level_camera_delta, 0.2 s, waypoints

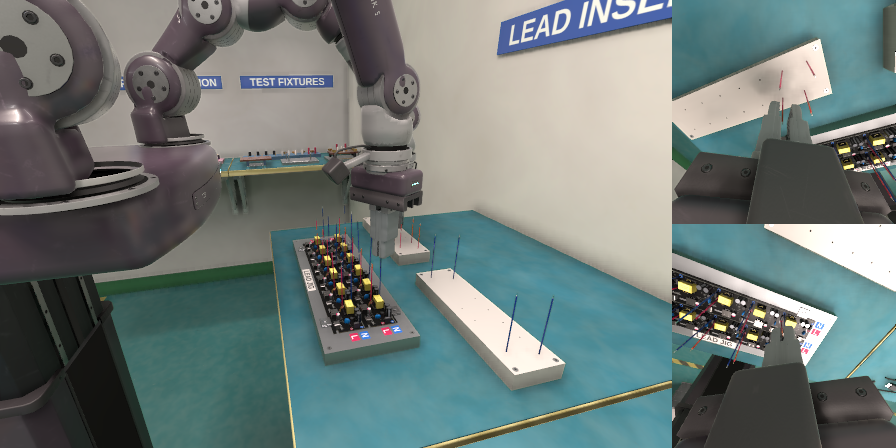R 69 208 452, 0 100 0, 71 0 -70, 2. L 130 248 678, 0 100 1, -33 1 -95, 12. Base. Camera 326, -1 35 94, 100 2 0

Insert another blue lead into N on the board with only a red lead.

R500501501500501500510 L501500500500499500488 B501500500
